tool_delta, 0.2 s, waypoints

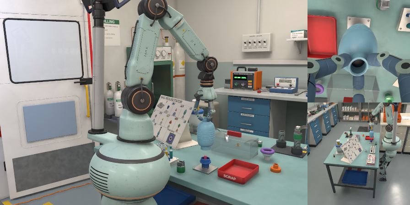R 237 304 1233, -1 100 1, -37 -1 93, 26, tips 0 -21 145, 18 11 145, -18 10 145. Base. Camera 1342, -1 18 98, 100 3 0

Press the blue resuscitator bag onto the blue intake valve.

R500500505501499500485t500506498i491496496m509496496 B500500500
